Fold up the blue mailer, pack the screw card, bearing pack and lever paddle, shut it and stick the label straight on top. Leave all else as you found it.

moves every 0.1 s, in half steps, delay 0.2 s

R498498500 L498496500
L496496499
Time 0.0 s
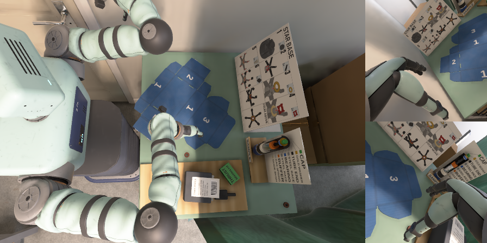C573 R517694294500600500600500504081t513490603i518589604m503590605e491614228 L467656397500600500400500497081t513510603i518411604m503411605e488614344

R498496498 L493492505504500501500
L487482514510498500500
L478472522514496500500
L468464531520494501500e502500523
L459454537526492505500e503502527
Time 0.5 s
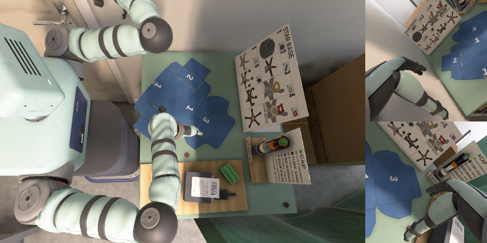C573 R517694294500600500600500504081t513490603i518589604m503590605e491614227 L466654399500600504400500496081t513510603i518411604m503411605e487613345

L450442542531492508500e502502537
L438432542537490511500e501500541
L424424537540486515500e500500545
L414414527543482522500e496500548
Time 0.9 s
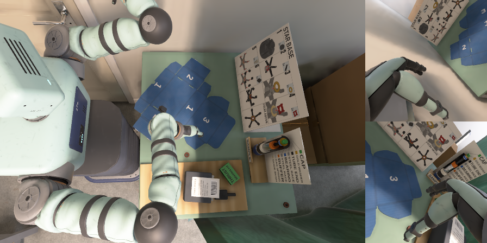C573 R517694294500600500600500504081t513490603i518589604m503590605e491614227 L455642409495596526401497489081t513510603i518411604m503411605e487610354

L405406518546478526500m498502500e493500552
L391396509547474533500m490516505e491500561
L369388495547466535500i494502501m486532514e487500575
L363392480546460539500i490506502m487529511e486512579
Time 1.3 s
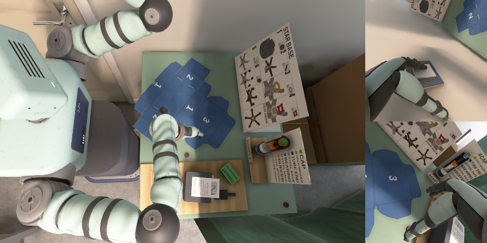C573 R518695293499600500600501503081t513490603i518589604m503590605e491614227 L442626413477583551403487478081t513510603i525409603m517383592e486609361

L390398454542454548500i496502501m493514504e492526570
L424394424539458558500i499500500m496505501e480512568
L441398394533464565500m499498500e467490563
L442408378525464567500m500501500e455474559
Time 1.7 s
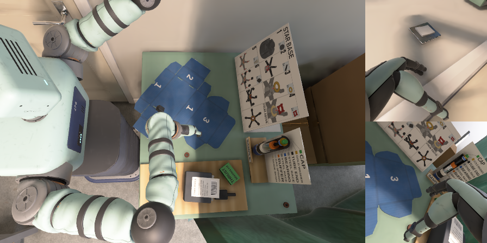C573 R515693295501600500600499504081t513490603i518589604m503590605e491614228 L412601408441550563420471448081t513511603i518412604m504414605e481606375

L443418374513460567500m501497500e449470558
L456434379500454567500e445476559
L482448385491450565500e441482559
L512456395481446564500e441490557
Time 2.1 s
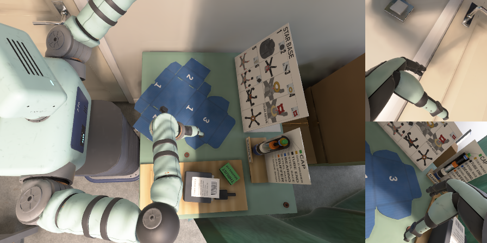C573 R517694294499600500600501504081t513490603i518589604m503590605e491614227 L401579382412502548457451424081t513510603i518411604m503412605e472600387

L539464407472444558500e444496555
L554472422465444551500e442498551
L559478441460444544500e441502548
L563484462457444537500e445510545
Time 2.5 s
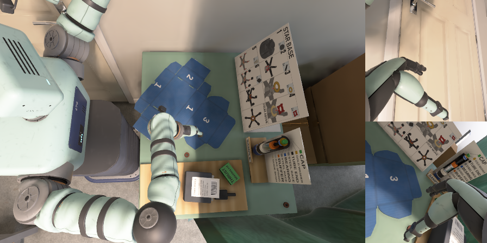C573 R517694294500600500600500504081t513490603i518589604m503590605e491614227 L402568358409462516515434427081t513511603i518411604m503411606e459597399

L566490481456446531500e448512542
L566494495455450527500e453514536
L496498499500500500500
hold
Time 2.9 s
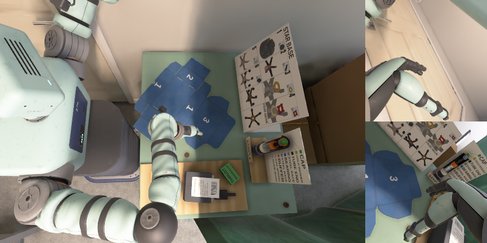C573 R517694294500600500600500503081t513490603i518589604m503590605e491614227 L417565348420440498557427461081t513511603i518411604m503411606e448598408

L500498500
hold
hold
hold
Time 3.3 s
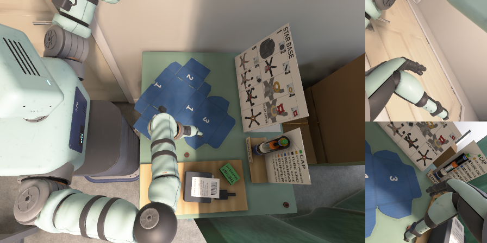C573 R516694294500600500600500504081t513490603i518589604m503590605e491614227 L417565348420439497557427462081t513511603i518411604m503411606e448598408

B497492500
B492479500
B487466500
B483457500
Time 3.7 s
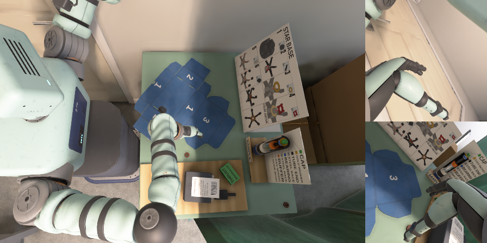C573 R516694293500600499600500504081t513490603i518589604m503590605e491614226 L417565348421439498557427462081t513511603i518411604m503411606e448598406

B482455500
B485461501
B490472501
L508502526 B495487500
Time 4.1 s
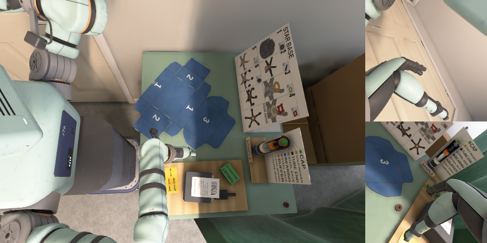C573 R509694271500600501600500504081t513490603i518589604m503590605e485614208 L408564324420440497556427461081t513511603i518411604m503411606e442597388

hold
hold
hold
R494494491
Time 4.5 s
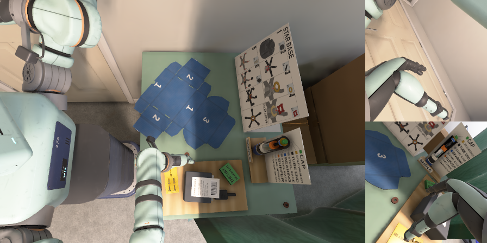C573 R508694268500600500600500504081t513490603i518589604m503590605e482614202 L408565322421439498557427462081t513511603i518411604m503411606e439599382

hold
hold
hold
hold
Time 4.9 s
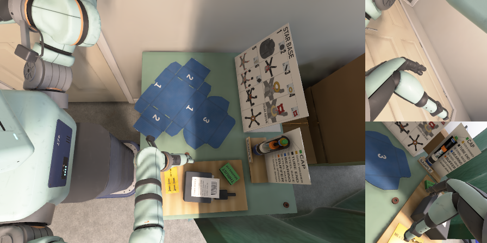C573 R507694268500600500600500504081t513490603i518589604m503590605e482614201 L407565321420440497557427461081t513511603i518411604m503411606e439598381

hold
Rt500502501i500498501m500498500 L532494491502496514500t500494502i500502501m500502500
Rt500507501i500493501m500492500 L566490481505494529500t500488501i500507501m500508500
Rt500511501i500489501m500488500 L579490479506494536500t500485501i500511501m500511500
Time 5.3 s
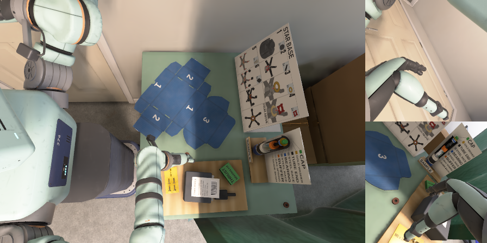C573 R507694268500600500600500504081t513490603i518589604m503590605e482614201 L409565322421438497558428462081t513510603i518411604m503411606e439598381

Rt500513500i500488500m500488500 L581490480504492537500i500512500m500511500e521512494
Rt500512500i500489500m500488500 L578492483504492535500t500492500i500511500m500511500
Rt500512500i500489500m500488500 L571496486506492536500t500496500i500504500m500504500
Rt500507500i500489500m500488500 L571498486506490536500t500497500i500504500m500505500
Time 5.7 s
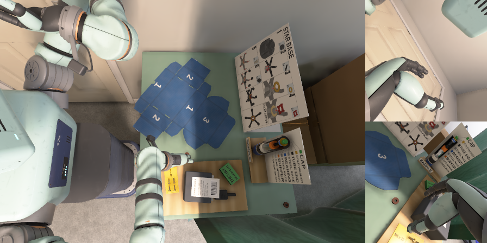C573 R507694268500600500600500504059t513504604i518575605m503576605e482614201 L430562318444418490579451464058t513495605i518425605m503424606e446602380

Rt500506500i500496500m500495500 L573500488506488534500t500496500m500501500
Rt500505500i500496500m500496500 L573504488506488534500t501485498i500509499m500505499e508508499
L571504490506490536500t500498500i500502500m500502500e504502499
Ri500497500 L568504492506490536500t500503500i500499500e504502499
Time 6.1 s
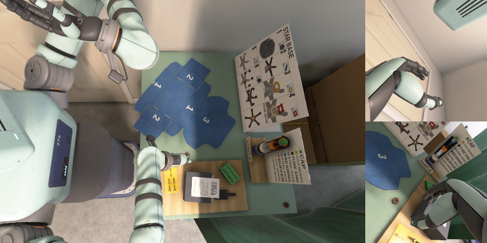C573 R507694268500600500600500504042t513511604i518566605m503566605e482614201 L446563315466408483591472468050t513491605i518429605m503427606e447604380

Rt501513498i500490498m500494499 L568506492508490534500e504502499
Rt500503500i500497500m500498500 L568506494508490534500e502500498
Rt500499500i500502500m500501500 L566508493508488534500e500498498
L566510495510490534500t500501500e498494498
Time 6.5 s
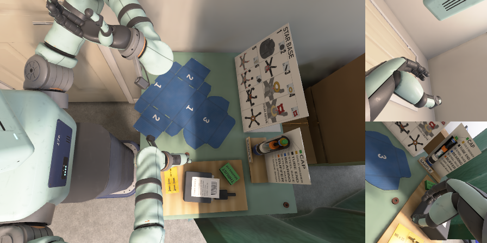C573 R507694268500600500600500504029t513519604i518559605m504562605e482614201 L463564314492403476597499475048t513490605i518430605m503429606e448604380

Ri500503500m500502500 L567510498510490534500e499492496
Rt500498500 L565512497510490534500e499492494
L565516497510492534500e499492496
L565518499510492534500e499490494
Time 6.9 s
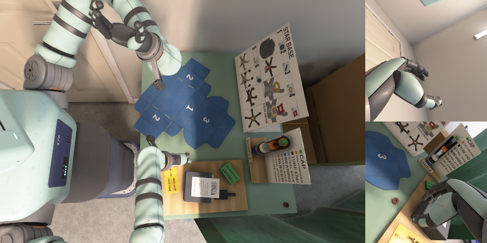C573 R507694268500600500600500504035t513516604i518563605m503564605e482614201 L482568313523408469595529485049t513491605i518430605m503429606e447603379

L565518501510492534500e499488492
L564522503510492536500e499488492
L564524503510492536500
L564526505510492534500
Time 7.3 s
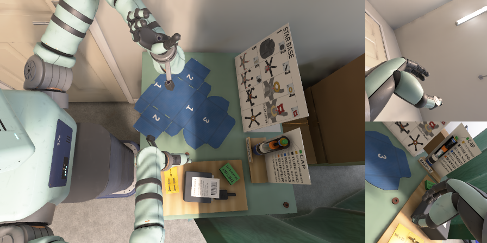C573 R507694268500600500600500504036t513515604i518563605m503564605e482614201 L496572314545418465586550492050t513491605i518430605m503429606e447601378

L562528505510492534500e504504499
L562532507510492536500e505514505
L561534509508492536500e503512507
L559536510508492534500e505514507
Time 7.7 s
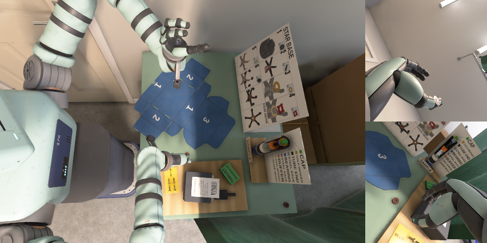C573 R507694268500600500600500504036t513515604i518563605m503564605e482614201 L512580315567436463570572502050t513491605i518430605m503429606e447600378

L557538510510492534500e503512507
L556542514510492536500e503514507
L554546516508492536500e503512505
L554548516508492536500e505514505
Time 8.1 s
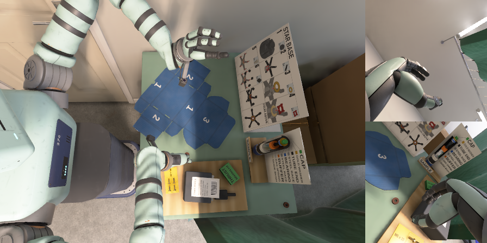C573 R507694268500600500600500504036t513515604i518563605m503564605e482614201 L526590318583458464548587511050t513491605i518430605m503429606e447602379

L552548517508492536500e503514507
L549552521508492536500
L547554520510492536500
L543554522508492534500e506512503
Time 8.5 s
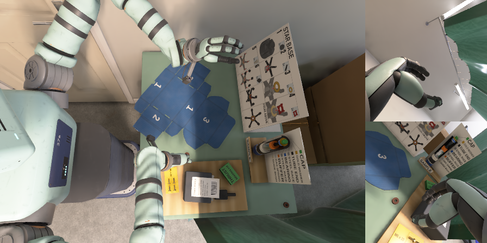C573 R507694268500600500600500504036t513515604i518563605m503564605e482614201 L539603323593485467522596518050t513491605i518430605m503429606e447605381

L543556524508490534500
L540560525508490536500e508512501
L536562527508490536500e508512501
L531564530508490536500
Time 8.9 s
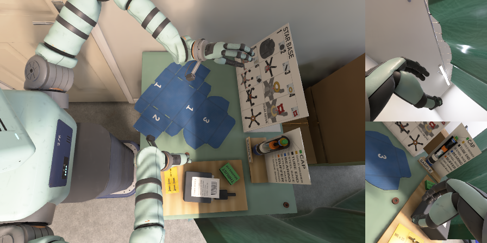C573 R507694268500600500600500504036t513515604i518563605m503564605e482614201 L550617329596512473495597524050t513491605i518430605m503429606e448607381

L529564532506490536500
L527566531506490534500
L525568533508492534500e512518500
L520570536508490536500e511512498
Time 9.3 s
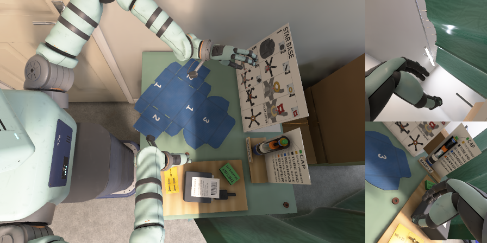C573 R507694268500600500600500504036t513515604i518563605m503564605e482614201 L559636338589541482464589528050t513491605i518430605m503429606e450609381

L516570535506490536500
L512570535506490536500
R496498501 L510572536506490536500
R482506519501506504500 L506572538506492536500
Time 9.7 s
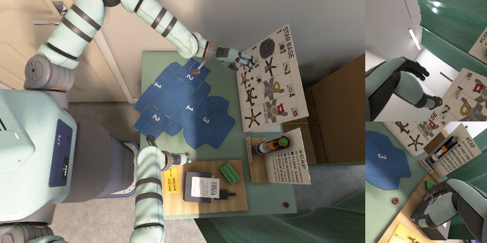C573 R507694268500600500600500504036t513515604i518563605m503564605e482614201 L562651345578562490442577529050t513491605i518430605m503429606e452611381

R467514539501512506500 L499574538506492536500
R461516550501514508500 L495576540504492535500
R461516550501514508500 L493574539504492535500
R459516548501512508500 L489574539506492536500
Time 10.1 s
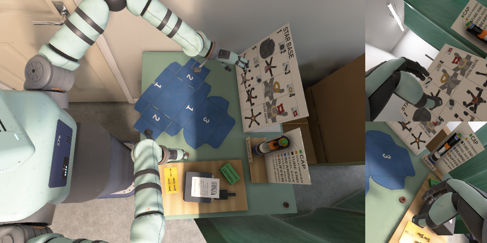C573 R503697274496600500600504498036t513515604i518563605m503564605e483615207 L563669354558581497422557527050t513491605i518430605m503429606e456612378

R459516548503512507500 L483574538506492536500
R461518546503514507500 L479576537504492535500
R461518546501514508500e501516531 L477574537502492535500e516548503
R461518548501512508500e495530552 L472566532501494531500
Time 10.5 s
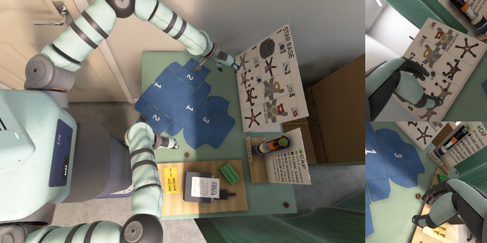C573 R494701286491600502599510488036t513515604i518563605m503564605e484619221 L560688364534594502408532523050t513491605i518430605m503429606e460616375

R463522546501512506500 L468556531501494527500
R469528535501510506500 L469550525500496524500e502544511
R478536522501508504500 L470548521500496524500e500550512
R488542512 L468550523500496524500e505548507
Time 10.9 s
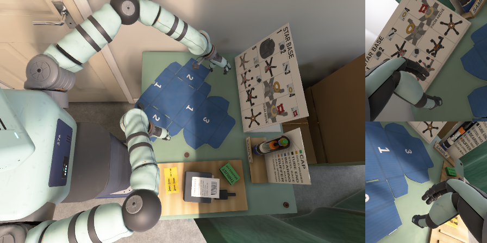C573 R485707297484599503596516477036t513515604i518563605m503564605e482627235 L553704372509600503402508519050t513491605i518430605m503429606e462627378

R493544505502502500500 L468550523500496524500e513540496
R496546499502500500500 L468552523500496524500e513544494
R498542498 L472546521500496522500e509550495
R498524498 L481526513500498514500
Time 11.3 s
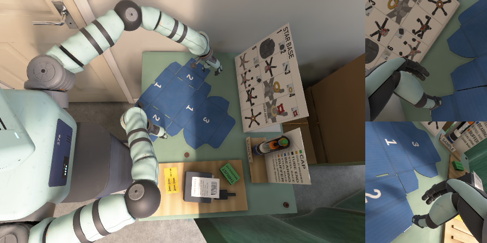C573 R484716299483598504595517475036t513515604i518563605m503564605e481633238 L546715377492600503402491516050t513491605i518430605m503429606e462633379

L491506503
hold
hold
L496494497
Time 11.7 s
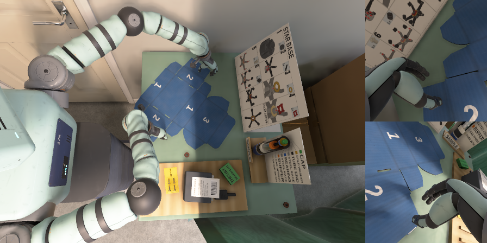C573 R484721299483598504595517475036t513515604i518563605m503564605e481637239 L543721380483599502403483515050t513491605i518430605m503429606e463639378

hold
R498494498
hold
hold
hold
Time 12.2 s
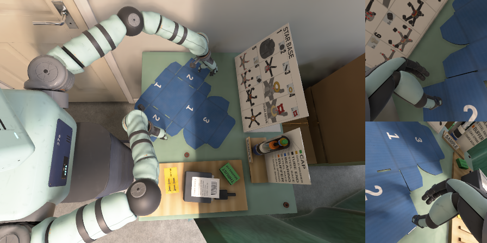C573 R484721299483598504595517475036t513515604i518563605m503564605e481637239 L543721380483599502403483515050t513491605i518430605m503429606e463639379

Le502514500
Le494528509
Le487538514
Le488540512
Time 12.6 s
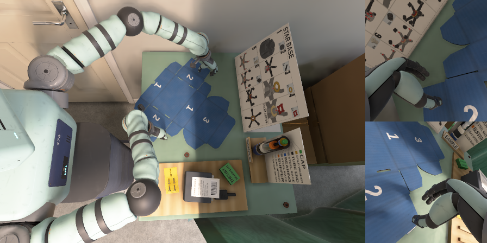C573 R484721299483598504595517475036t513515604i518563605m503564605e481637239 L543721380483599502403483515050t513491605i518430605m503429606e463640379

R498496498 L498496498e488544508
Le489548504
Le489550502
L496496497500500500500e492550499
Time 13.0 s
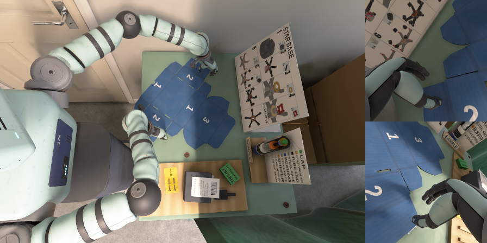C573 R484721299483598504595517475036t513515604i518563605m503564605e482637239 L543721380483599502403483515050t513491605i518430605m503429606e459648382

Le493552495
R498496498 Le496552489
L499494496e497552485
Le500552480
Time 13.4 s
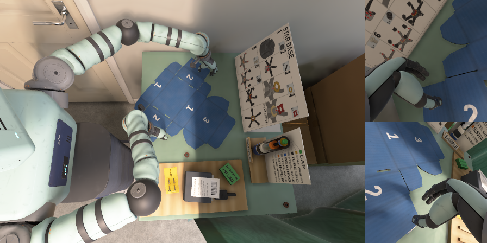C573 R484721299483598504595517475036t513515604i518563605m503564605e482637239 L543721380483598502403482515050t513491605i518430605m503429606e456658383

Le502552476
Le505550470
Le508548465
Le511544459
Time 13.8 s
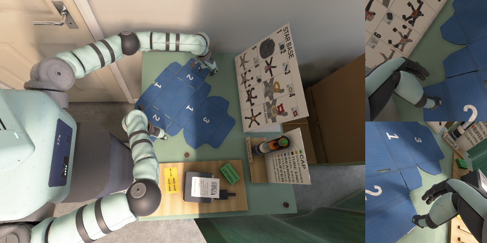C573 R484721299483598504595517475036t513515604i518563605m503564605e482637239 L543721380483598502403483515050t513491605i518430605m503429606e455669380

Le514540454
Le519536451
Le522530447
L498496498e517516460
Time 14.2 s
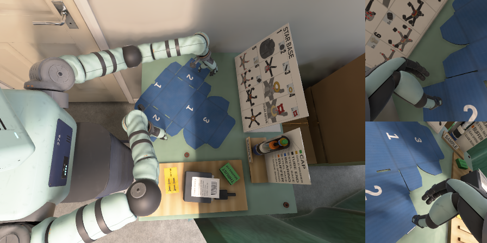C573 R484721299483598504595517475036t513515604i518563605m503564605e482637239 L543721380483599502403483515050t513491605i518430605m503429606e456680372

hold
hold
hold
hold
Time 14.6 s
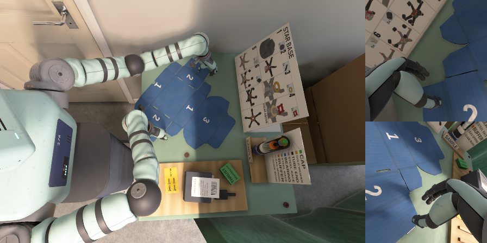C573 R484721299483598504595517475036t513515604i518563605m503564605e482637239 L543721380483598502403483515050t513491605i518430605m503429606e459684364

R498514498 L498514498
R496532499 L496534497
R496538501 L496540497
R496536501 L496534501
R489524504 L489520506
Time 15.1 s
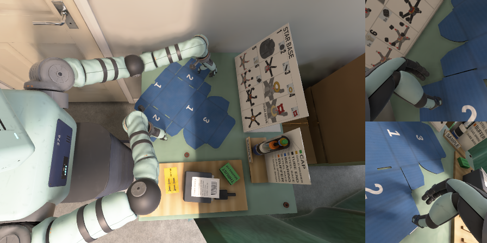C573 R484724299483598504595517475036t513515604i518563605m503564605e481640240 L543725380483599502403483515050t513491605i518430605m503429606e458685364

R481514507 L476520512
R486514500500494502500 L463520514501498504500
R492514486499486504500i500496501 L455520514501496506500
R494514477499484506500i500495501 L447520513501496508500i499507501
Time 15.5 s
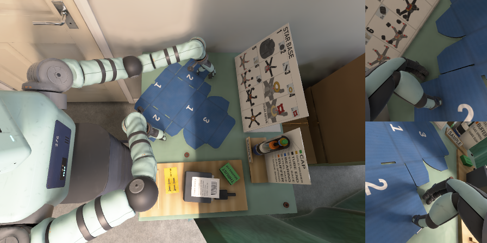C573 R482728300485599505596516475038t513515604i518567605m503564605e480643242 L541728381486599502402485515052t513491605i518425605m504429605e457687364

R495514471497484506500i499495501 L443520510503494509500i499509501
R495514469497484506500i498497501 L440520508503494509500i499511501
R495512469497482506500 L438520507500496510500i499513501
R497512469497482506500 L438520507500496510500i499515501
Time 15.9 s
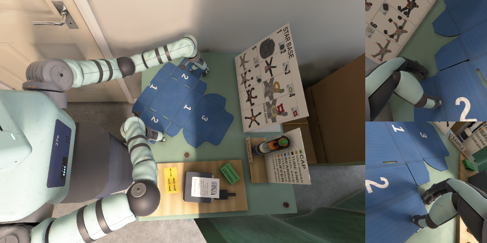C573 R482728296485599503598515486035t513515604i519562605m504563605e482641238 L532728383487599501402487512054t513492605i518422605m504428605e447694367

R499512471499484506500i498505501 L436520505502496511500i500515500m500502500
R501510472499484504500i499508501m499503502 L434520505502496511500i500515500
R501510472497482504500i499510501m499504502 L434520505502494511500i500515500e453524500
R501510474497482504500i499511502m499505503 L435518503m500502501e454522498
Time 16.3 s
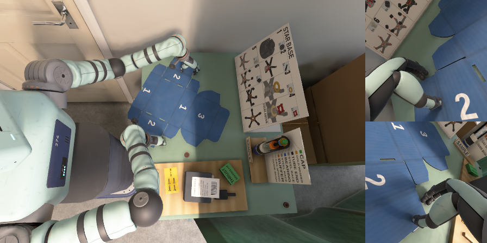C573 R482729291484599501599516500031t513515604i518556604m504561604e484639232 L520728384487599501401487508053t513492605i517425605m503428605e435700369

R502510476498484502500i499512502m499506503 L435518501500496510500i500511500
R502510476498484502500i499512502 L435518499500494510500m500502501
R502512476497484504500i499512501m500507502e507508471 L437518499i500503500
R502512478497486504500i499512501 L440518497500496510500i500499500
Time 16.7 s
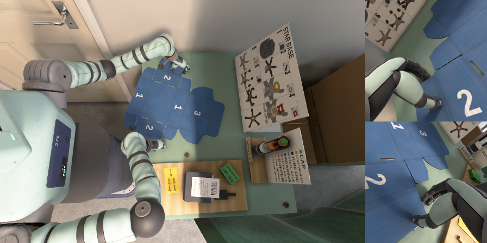C573 R482729286484599499598516513032t513515604i517559605m503561605e485637227 L507728385487599501401487505047t513492605i517436605m503429605e424705370

R501514480497486504500i499512501m500507502 L440516496500496510500i500497500
R503514482497486504500 L444518496499496508500i500496500m500502502
R501514482497488504500 L446518497499496508500i501497500e455508490
R501514484497490504500m499506501 L448518497501496508500i501498500
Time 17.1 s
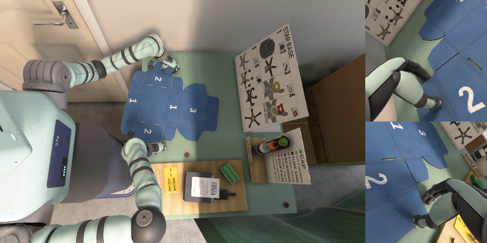C573 R482728283485599497595515526035t513515604i518563605m504563605e486637222 L495728384486599501401486501046t513492605i517436605m503430604e413708370

R503516484495490503500 L452518496
R502516486495490503500 L458518495499498508500i500501501
R500516488495492505500i498506500 L462518495499496508500m500501502
R500516490495494505500i499505500m499503501 L466518496
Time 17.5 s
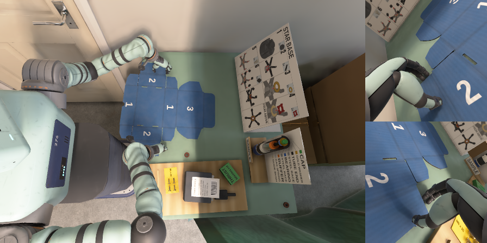C573 R483728281486599496592515535038t513515604i518566606m503565606e487635219 L485728383486599500401486498050t513492605i518429605m503430605e403709369

R500516490497496504500i499503500m499502501 L472520497m500501501
Rm499501500 L482520499i500508500
R499516494495500505500i499501501m499501501 Li500509500
Ri499500501m500500501 L492520501i500510500
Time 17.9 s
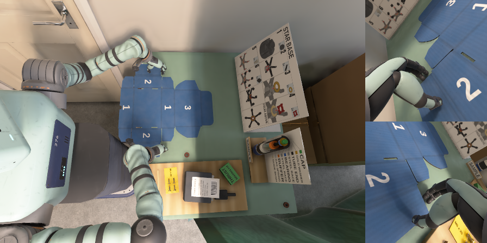C573 R483728279487599495590514541040t513515604i518568605m503566606e487635217 L479728382487599500401487496053t513492605i518425605m503428606e397709368

Ri499499501 Li500509500m500503501
Li500508500
Ri499498500m500500501
L492518501
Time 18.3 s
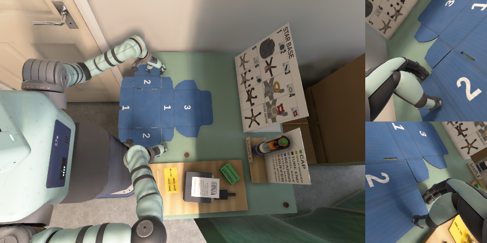C573 R483728280486599495590515541039t513515604i518567606m503565606e487635217 L479728382487599500401487497050t513492605i518429605m503428605e397709368

R497502493i499498500m501500500 L494498501m501503501
R499482494i499497500 L498468500e516488523
R503462492 L505452483496506499500i500498500e515490517
R508448489500498500500m500499499 L503454460494514487500i500495500m500499500e502498500
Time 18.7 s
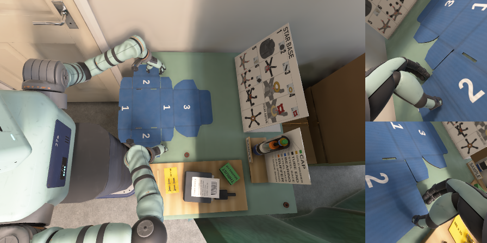C573 R484728279486599494590515541038t513515604i517566606m503564606e487634217 L478728382485599500401485497047t513492605i518434605m503429605e397709369

R515450474503494496500i501499500 L500466445494520479500i500495500e489510480
R521456459505492493500i501500500 L501478439492524476500i500496500e487518467
R529460452506490491500 L503484440490524476500i500498500e489520461
R533464451506488491500 L502488441490522476500e487520459
